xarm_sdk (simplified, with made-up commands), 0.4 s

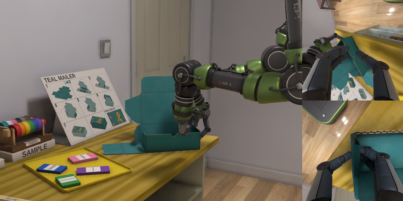R 474 -49 31, 3 8 -100, 61 79 8, 5, tips 0 -8 140, 12 14 145, -12 13 145. L 402 120 130, 21 -70 -68, 4 70 -71, 14, tips 0 16 145, 12 -15 146, -12 -16 147. Base. Camera -248 1217 478, 59 -79 -20, -80 -60 1
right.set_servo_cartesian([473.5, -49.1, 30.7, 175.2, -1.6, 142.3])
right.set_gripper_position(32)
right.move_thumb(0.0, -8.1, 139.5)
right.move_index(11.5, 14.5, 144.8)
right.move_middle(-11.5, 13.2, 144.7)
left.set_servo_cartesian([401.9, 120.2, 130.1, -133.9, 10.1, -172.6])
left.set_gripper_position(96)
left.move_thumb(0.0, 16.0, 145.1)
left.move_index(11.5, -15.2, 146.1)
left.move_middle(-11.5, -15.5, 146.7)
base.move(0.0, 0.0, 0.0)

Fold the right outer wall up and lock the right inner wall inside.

right.set_servo_cartesian([464.8, -71.0, 33.9, 175.5, -0.5, 153.1])
right.set_gripper_position(0)
right.move_thumb(0.0, 10.4, 129.9)
right.move_index(11.5, -6.5, 134.8)
right.move_middle(-11.5, -6.7, 134.7)
left.set_servo_cartesian([401.2, 120.4, 129.3, -133.9, 10.2, -172.6])
left.move_thumb(0.0, 16.3, 145.1)
left.move_index(11.5, -14.6, 146.3)
left.move_middle(-11.5, -14.5, 146.7)
base.move(-0.1, -0.1, 0.0)
